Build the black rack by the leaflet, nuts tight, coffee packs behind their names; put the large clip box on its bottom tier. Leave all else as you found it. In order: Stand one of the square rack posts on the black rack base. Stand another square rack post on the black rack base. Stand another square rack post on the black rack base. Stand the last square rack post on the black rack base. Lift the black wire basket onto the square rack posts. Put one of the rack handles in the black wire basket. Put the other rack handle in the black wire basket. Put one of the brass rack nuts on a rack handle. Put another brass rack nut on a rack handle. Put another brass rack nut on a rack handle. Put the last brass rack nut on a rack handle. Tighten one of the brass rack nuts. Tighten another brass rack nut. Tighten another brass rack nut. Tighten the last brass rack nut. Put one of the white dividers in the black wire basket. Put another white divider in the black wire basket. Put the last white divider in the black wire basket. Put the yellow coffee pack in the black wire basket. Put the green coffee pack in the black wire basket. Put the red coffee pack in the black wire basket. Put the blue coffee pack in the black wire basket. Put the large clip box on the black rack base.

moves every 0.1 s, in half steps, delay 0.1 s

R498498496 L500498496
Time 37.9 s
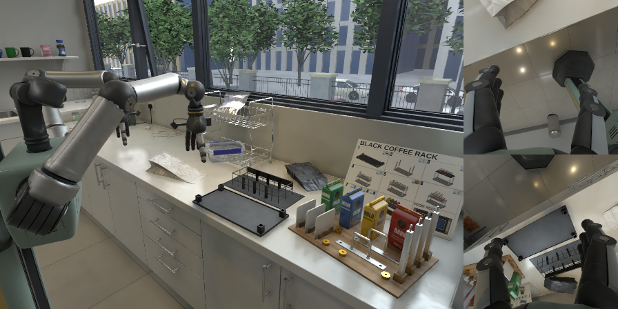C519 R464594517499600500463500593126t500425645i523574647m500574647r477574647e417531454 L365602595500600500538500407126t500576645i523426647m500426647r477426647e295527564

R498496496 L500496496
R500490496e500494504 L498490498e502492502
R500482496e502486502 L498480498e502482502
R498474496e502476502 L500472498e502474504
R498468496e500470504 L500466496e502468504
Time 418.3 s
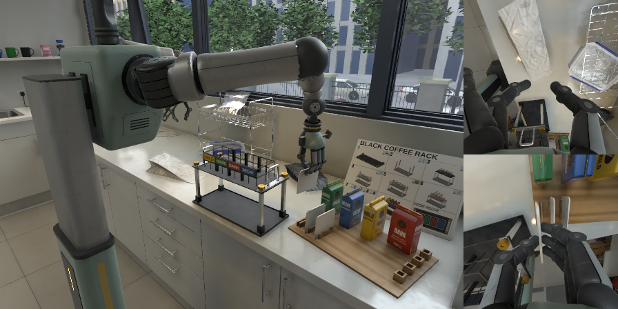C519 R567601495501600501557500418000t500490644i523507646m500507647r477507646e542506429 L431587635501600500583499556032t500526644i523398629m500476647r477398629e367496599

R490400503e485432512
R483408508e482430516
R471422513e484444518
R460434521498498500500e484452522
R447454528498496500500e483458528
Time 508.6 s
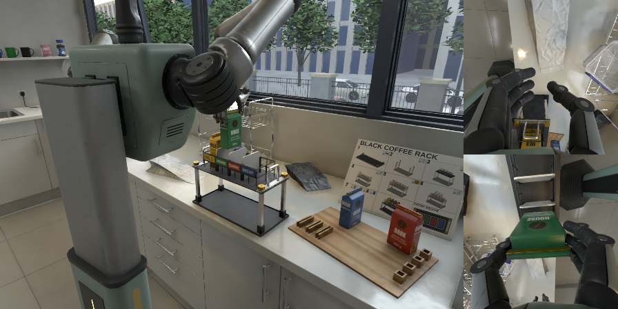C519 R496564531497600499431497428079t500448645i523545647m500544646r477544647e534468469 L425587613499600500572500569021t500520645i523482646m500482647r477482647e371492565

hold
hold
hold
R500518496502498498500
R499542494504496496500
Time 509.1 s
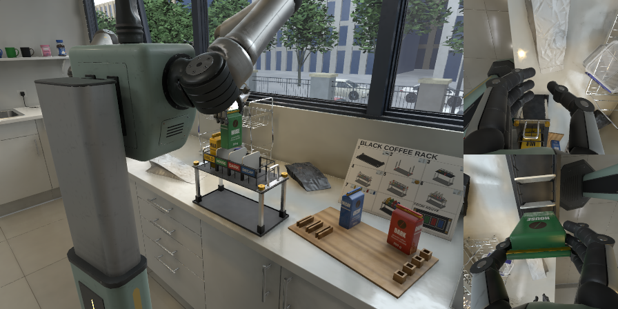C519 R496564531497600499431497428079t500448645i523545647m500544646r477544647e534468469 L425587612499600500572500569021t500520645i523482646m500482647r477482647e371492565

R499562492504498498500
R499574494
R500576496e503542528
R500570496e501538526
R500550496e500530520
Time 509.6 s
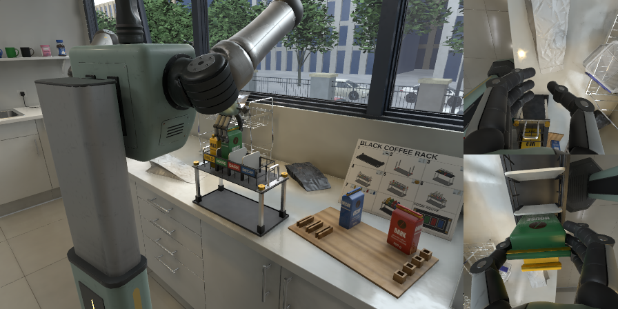C519 R496584531499600500432500427079t500448645i523545647m500544646r477544647e536477474 L425587613499600500572500569021t500520645i523482646m500482647r477482647e371492565

R500530496t500514500i500491500m500492500r500493500
R500514496t500505500i500497500m500497500r500498500
Rt500499500i500501500m500501500r500501500
hold
Ri500501500m500501500r500501500
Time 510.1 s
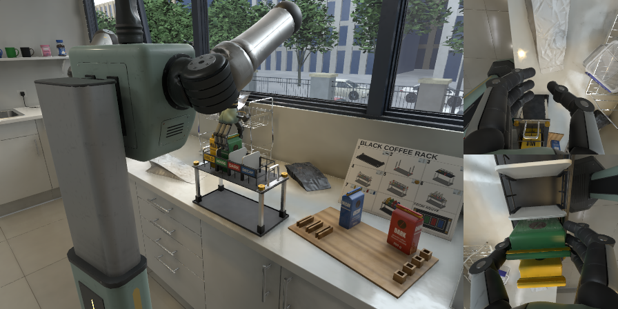C519 R496589531499600501432500427082t500446645i523546647m500545646r477545647e536481477 L425587612499600500572500569021t500520645i523482646m500482647r477482647e371492565

R502500496t500500501i500501500m500501500r500501500
Rt500498500i500503500m500503500r500503500
Rt500495500i500508500m500508500r500508500
Rt500492500i500510500m500510500r500511500
R500498496
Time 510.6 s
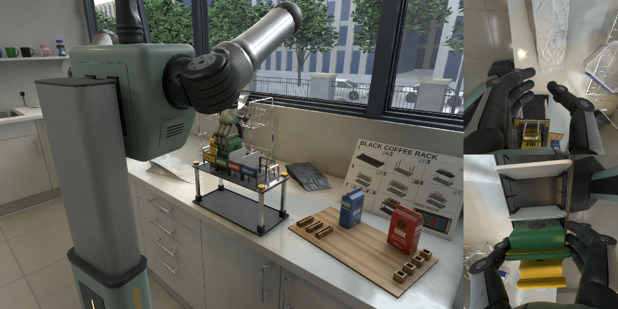C519 R496590531499600501432500427090t500443645i523550647m500550647r477550647e536481477 L425587612499600500572500569021t500520645i523482646m500482647r477482647e371492565

Rt500498500m500505500r500505500
Rt500502500
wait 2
R502494496
R500476496
R500454498
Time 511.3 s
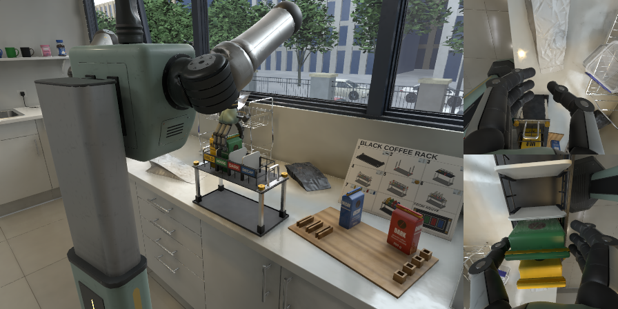C519 R496589531499600501432500427098t500441645i523556647m500557647r477557647e536481477 L425587613499600500572500569021t500520645i523482646m500482647r477482647e371492565

R502440496
R502436496t500499500i500502500m500502500r500502500
R505432493500510500500t500497500i500504500m500503500r500503500
R513434490500520500500
R542468475498526500500e521486468
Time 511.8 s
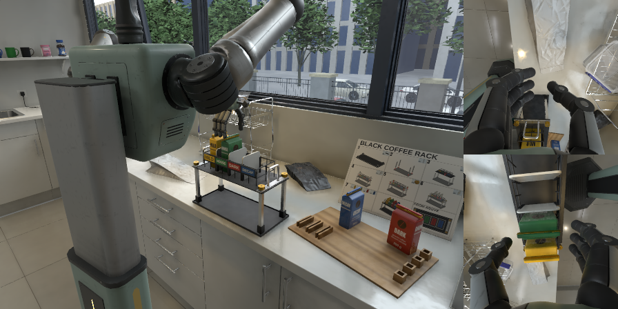C519 R496576531499600501431500428099t500441645i523557647m500558647r477558647e536473471 L425587612499600500572500569021t500520645i523482646m500482647r477482647e371492565

R572504460498532500500e543504457
R591524452500534500500e557518449
R595530449500534500500e557524447
R591528450500532500500e551524448
R589528450500532500500e548524446
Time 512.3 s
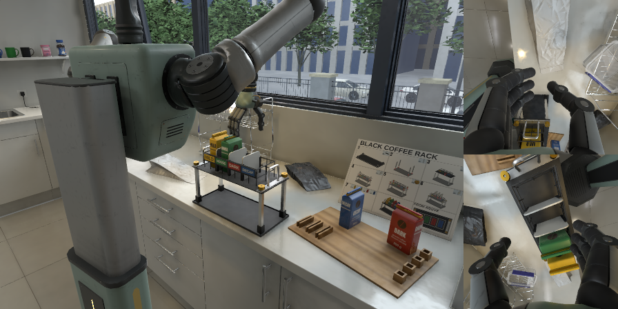C519 R513573522499600501414500450103t500438645i523560647m500559647r477560647e548474458 L425587612499600500572500569021t500520645i523482646m500482647r477482647e371492565

R587528450500534500500
R589528450500534500500
R591530450498534498500
R591528452498532498500
R589528452500532500500
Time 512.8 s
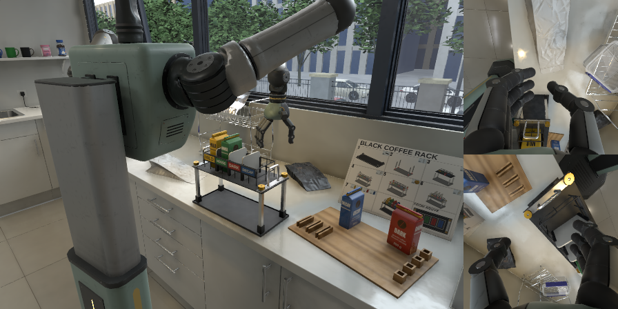C519 R540582508499600501401499483103t500438645i523560647m500559647r477560647e561482441 L425587612499600500572500569021t500520645i523482646m500482647r477482647e371492565

R589528452500534500500e530544444
R591528450500534498500e524542449
R591530450500534498500e519536454
R591530450500534498500e514528460
R591530450500534500500e510524465
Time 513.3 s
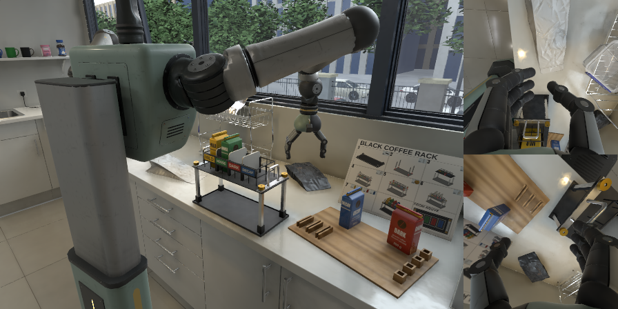C519 R565590496499600501401499515103t500438645i523560647m500559647r477560647e568492425 L425587612499600500572500569021t500520645i523482646m500482647r477482647e371492565

R587528452500532500500e511532469
R589528450500532498500e511542473
R589528450500532498500
R589528452500534500500
R587528454500534498500
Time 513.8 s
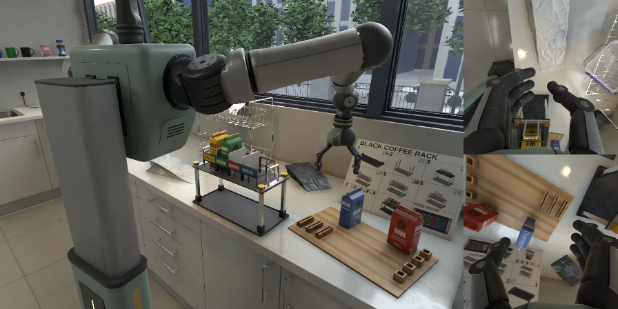C519 R591599482499600501411499545103t500438645i523560647m500559647r477560647e571501415 L425587612499600500572500569021t500520645i523482646m500482647r477482647e371492565

R587528452500532498500e506534499
R587526452500532498500e505532509
R589528450500534498500e504526520
R589528452500532498500e503530530
R587528452500532498500e503538542
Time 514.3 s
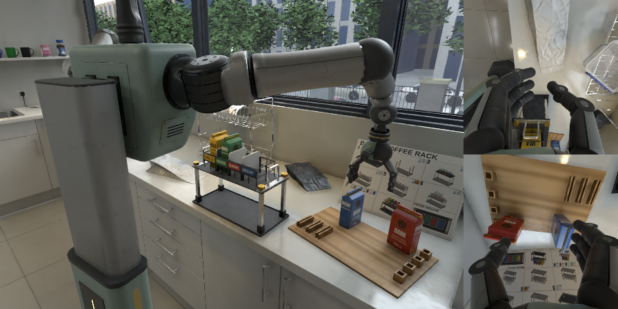C519 R613606471499600501427499569103t500438645i523560647m500559647r477560647e572509415 L425587612499600500572500569021t500520645i523482646m500482647r477482647e371491565

R581526455500532500500
R578524457500530500500
R562520465500524498500
R544512477500516496500
R523504487
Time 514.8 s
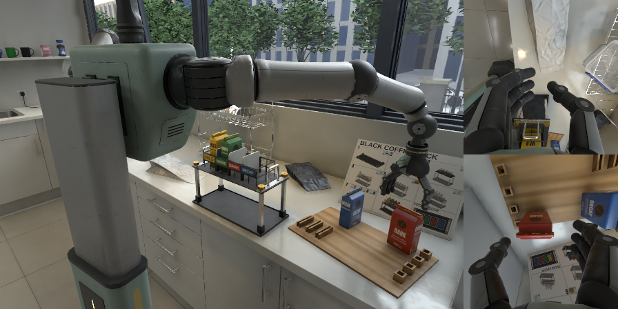C519 R638615458498600501452498588103t500438645i523560647m500559647r477560647e571521431 L426587612499600501572500569021t500520645i523482646m500482647r477482647e371492565

R504498496500502498500
hold
hold
hold
hold
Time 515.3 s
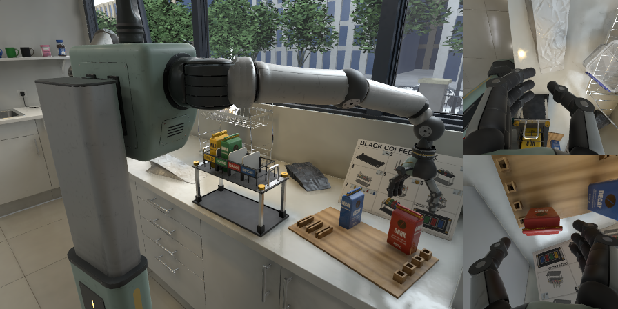C519 R641616457499600501455499589103t500438645i523560647m500559647r477560647e570525437 L425586612499600501572500569021t500520645i523482646m500482647r477482647e371491565

R494514501
R494530501
R494542501500498500500
R496546500
R496546500
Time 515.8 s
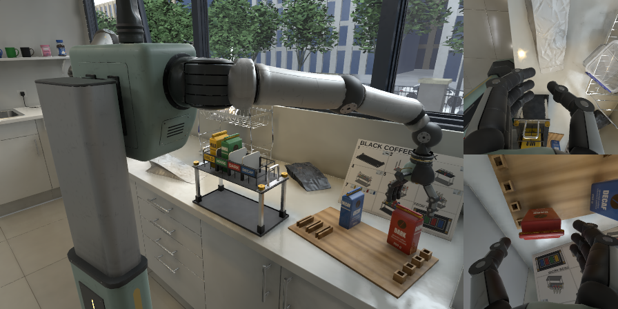C519 R641622457499600501455499589103t500438645i523560647m500559647r477560647e569530439 L425587612499600500572500569021t500520645i523482646m500482647r477482647e371492565

R496544498
R496534498
R496522498
R496510496
hold
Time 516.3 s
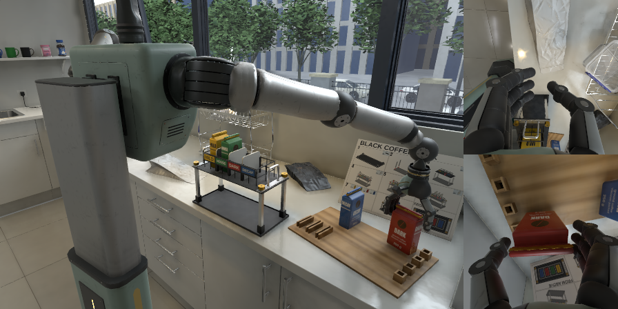C519 R641633458499600500454499589103t500438645i523560647m500559647r477560647e566539442 L425587612499600500572500569021t500520645i523482646m500482647r477482647e371492565

hold
R494498499t500504500i500499500m500499500r500499500
Rt500507500i500495500m500495500r500496500
Rt500510500i500492500m500492500r500492500
Rt500510500i500489500m500489500r500490500
Rt500508500i500489500m500489500r500489500
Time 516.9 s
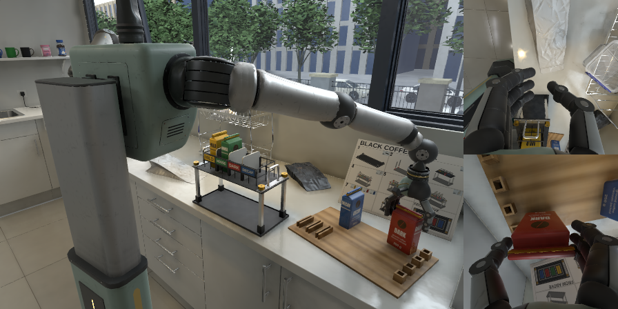C519 R641634457499600501454499589094t500444645i523556647m500556647r477556647e566540441 L425587612499600500572500569021t500520645i523482646m500482647r477482647e371492565

Rt500506500i500488500m500488500r500489500
Rt500505500i500488500m500501500r500489500
Rt500498500i500499500m500499500r500501500
Rt500506501i500499500m500498500r500500499
Rt500514500i500496500m500492500r500497500
R496494496t500515500r500495500
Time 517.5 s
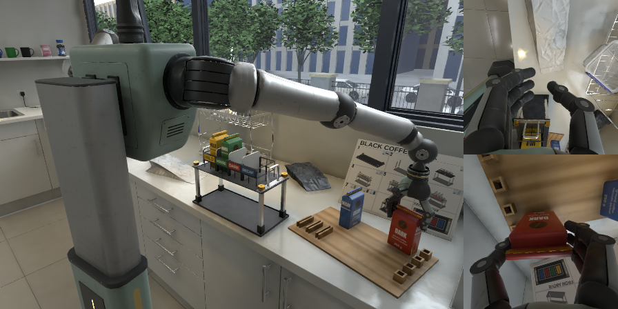C519 R641634458499600501454499589082t500447645i523547647m500547647r477547647e566540441 L425587612499600500572500569021t500520645i523482646m500482647r477482647e371492565

R496484498t500518499i500489500m500487500r500490500
R496472498i500488499m500487499r500489499
R494464497
R494466497i500489499
R492478499r500491500
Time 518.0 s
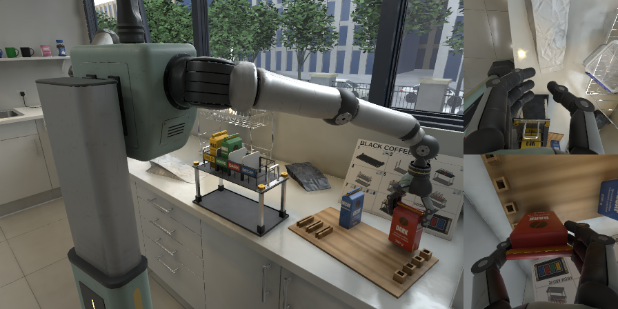C519 R642631457499600501454499589079t500450645i523546647m500546647r477545647e567536441 L426587612499600500572500569021t500520645i523482646m500482647r477482647e371492565

R492490499
hold
hold
hold
hold
R494472499500492498500
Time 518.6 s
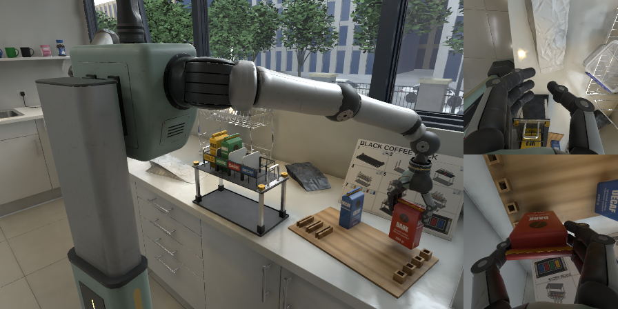C519 R641628458499600501454499589079t500449645i523546647m500546647r477545647e568534440 L425587612499600500572500569021t500520645i523482646m500482647r477482647e371492565

R494446499500486498500
R488422499500480500500
R476414503500474500500
R461414510500470500500
R448422518500470502500
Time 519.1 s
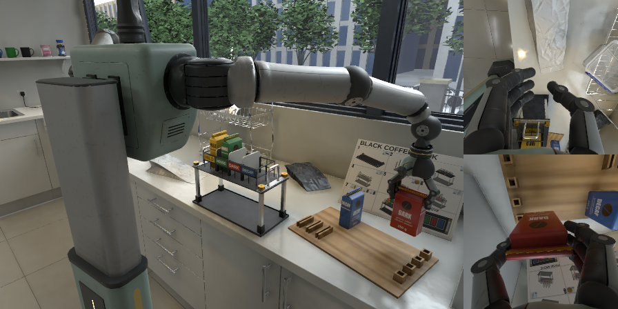C519 R640614458500600501441499581079t500449645i523546647m500546647r477545647e571521432 L426587612499600500572500569021t500520645i523482646m500482647r477482647e371491565

R435434527500470502500
R423446533500470500500
R416454538500472500500e496464462
R410456540500472502500
R406456543498470502500
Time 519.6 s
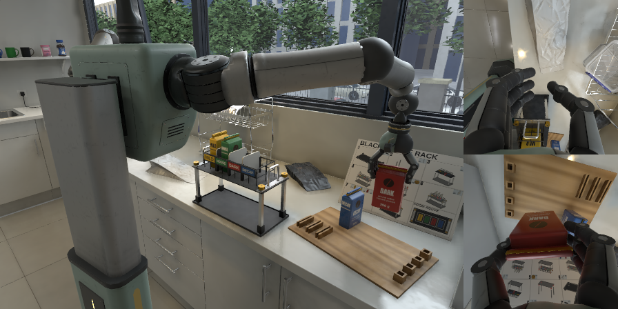C519 R623597466501600501421500561079t500449645i523546647m500546647r477545647e572506414 L425587612499600500572500569021t500520645i523482646m500482647r477482647e371492565

R408458540498470502500
R408458542500470502500
R408458542500470502500e495468511
R406456543500470502500e492458519
R408456542500470502500e489452525
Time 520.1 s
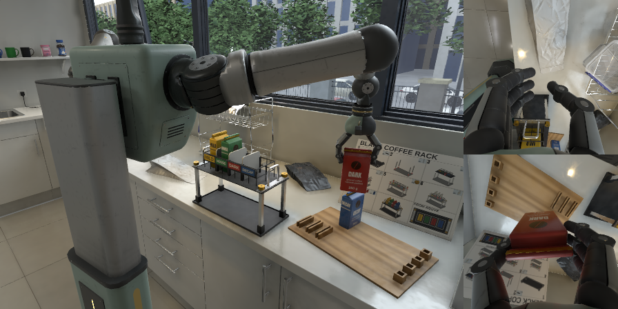C519 R598586478500600500407500536079t500449645i523546647m500546647r477545647e570500411 L425586612499600500572500569021t500520645i523482646m500482647r477482647e371492565

R408458540500472502500e489458529
R410456540500472502500e490462533
R410458540500470502500e484454540
R410458540500470502500e481452542
R410458540500470500500e481460544
